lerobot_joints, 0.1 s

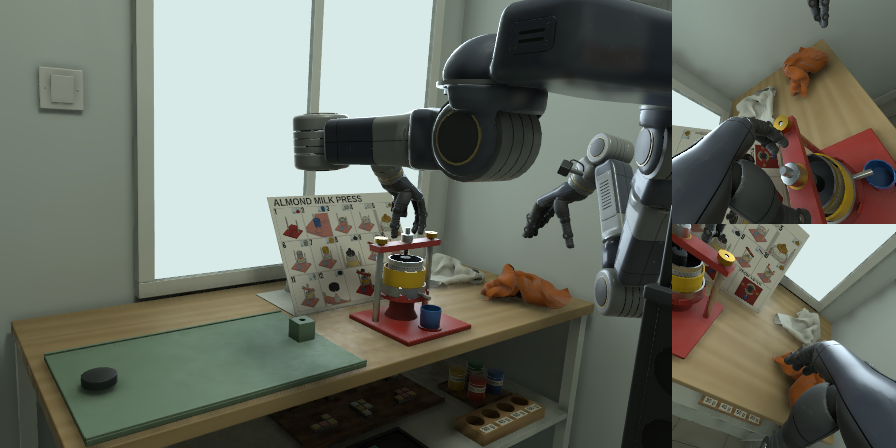R joints 37 27 -3 119 24 -113 -19, 416 -348 222, 0 0 -100, 100 1 0, 96, tips 15 -12 123, 21 106 124, 4 106 125, -13 107 122, -28 104 102. L joints 9 86 -87 57 103 -57 -31, 584 -68 219, -1 0 -100, -30 95 0, 75, tips 15 -2 124, 24 -92 125, 6 -91 125, -10 -40 66, -21 -39 59. Torso joints 575. Base. Camera -409 696 452, 85 -49 -18, -49 -87 6
{"right_j1.pos": 37.4, "right_j2.pos": 27.1, "right_j3.pos": -2.8, "right_j4.pos": 119.4, "right_j5.pos": 23.5, "right_j6.pos": -112.8, "right_j7.pos": -19.2, "right_grip.pos": 100, "right_thumb_x.pos": 14.9, "right_thumb_y.pos": -12.0, "right_thumb_z.pos": 123.1, "right_index_x.pos": 21.1, "right_index_y.pos": 105.6, "right_index_z.pos": 124.2, "right_middle_x.pos": 3.9, "right_middle_y.pos": 106.3, "right_middle_z.pos": 125.3, "right_ring_x.pos": -12.5, "right_ring_y.pos": 106.7, "right_ring_z.pos": 121.6, "right_little_x.pos": -28.2, "right_little_y.pos": 104.4, "right_little_z.pos": 102.2, "left_j1.pos": 9.5, "left_j2.pos": 86.1, "left_j3.pos": -87.0, "left_j4.pos": 56.6, "left_j5.pos": 103.2, "left_j6.pos": -57.4, "left_j7.pos": -30.7, "left_grip.pos": 78, "left_thumb_x.pos": 15.4, "left_thumb_y.pos": -1.8, "left_thumb_z.pos": 124.2, "left_index_x.pos": 23.9, "left_index_y.pos": -91.5, "left_index_z.pos": 125.2, "left_middle_x.pos": 5.7, "left_middle_y.pos": -91.2, "left_middle_z.pos": 124.9, "left_ring_x.pos": -9.7, "left_ring_y.pos": -40.2, "left_ring_z.pos": 66.1, "left_little_x.pos": -20.9, "left_little_y.pos": -39.3, "left_little_z.pos": 59.4, "t1.pos": 575.3, "forward.pos": 0.0, "left.pos": 0.0, "turn_left.pos": 0.0}

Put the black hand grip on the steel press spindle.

{"right_j1.pos": 36.8, "right_j2.pos": 27.6, "right_j3.pos": -2.1, "right_j4.pos": 119.5, "right_j5.pos": 23.3, "right_j6.pos": -113.4, "right_j7.pos": -19.2, "right_grip.pos": 100, "right_thumb_x.pos": 14.9, "right_thumb_y.pos": -12.0, "right_thumb_z.pos": 123.1, "right_index_x.pos": 21.1, "right_index_y.pos": 105.6, "right_index_z.pos": 124.3, "right_middle_x.pos": 3.9, "right_middle_y.pos": 106.3, "right_middle_z.pos": 125.3, "right_ring_x.pos": -12.6, "right_ring_y.pos": 106.7, "right_ring_z.pos": 121.6, "right_little_x.pos": -28.2, "right_little_y.pos": 104.3, "right_little_z.pos": 102.2, "left_j1.pos": 12.9, "left_j2.pos": 89.7, "left_j3.pos": -87.6, "left_j4.pos": 60.5, "left_j5.pos": 104.8, "left_j6.pos": -58.2, "left_j7.pos": -27.3, "left_grip.pos": 78, "left_thumb_x.pos": 15.7, "left_thumb_y.pos": -2.1, "left_thumb_z.pos": 124.3, "left_index_x.pos": 23.9, "left_index_y.pos": -91.1, "left_index_z.pos": 124.9, "left_middle_x.pos": 5.8, "left_middle_y.pos": -91.4, "left_middle_z.pos": 124.9, "left_ring_x.pos": -9.8, "left_ring_y.pos": -40.2, "left_ring_z.pos": 65.9, "left_little_x.pos": -20.7, "left_little_y.pos": -39.3, "left_little_z.pos": 59.5, "t1.pos": 572.7, "forward.pos": 0.0, "left.pos": 0.0, "turn_left.pos": 0.0}
